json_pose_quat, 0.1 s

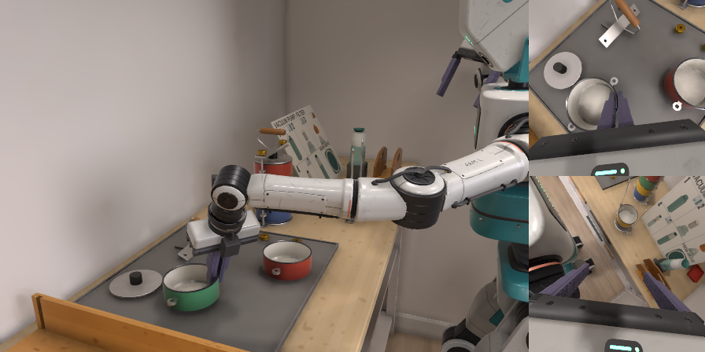R 198 -265 1198, 34 20 -92, 78 -61 15, 128. L 615 505 908, 36 -29 -89, -62 -78 1, 6. Base. Camera 179 1194 1376, 40 -87 -30, -91 -41 -2
{"right": {"position": [0.198, -0.265, 1.198], "rotation": [0.015, -0.875, -0.441, -0.200], "gripper": 0.128}, "left": {"position": [0.615, 0.505, 0.908], "rotation": [0.081, 0.917, -0.321, 0.222], "gripper": 0.006}, "base": [0.000, 0.000, 0.000]}

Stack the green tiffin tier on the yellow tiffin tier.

{"left": {"position": [0.615, 0.501, 0.945], "rotation": [0.080, 0.917, -0.321, 0.223], "gripper": 0.001}}
